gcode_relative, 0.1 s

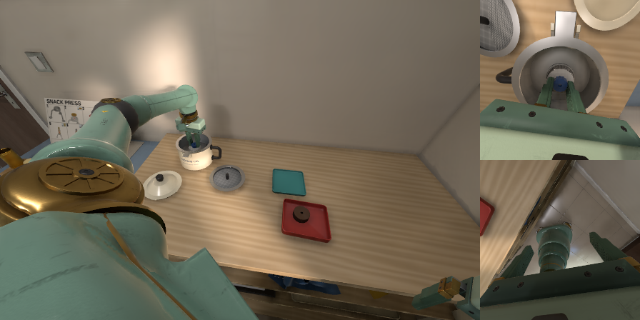R 382 -152 190, 0 0 -100, 0 -100 0, 110. L 391 677 94, -1 0 -100, -49 87 1, 25. Base. Head 48 42. Camera 106 63 578, 50 55 -67, 74 -67 0

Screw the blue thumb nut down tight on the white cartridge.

T2 G91 G1 X0.0 Y0.0 Z0.0 A0.0 B0.0 C0.0 S14.3
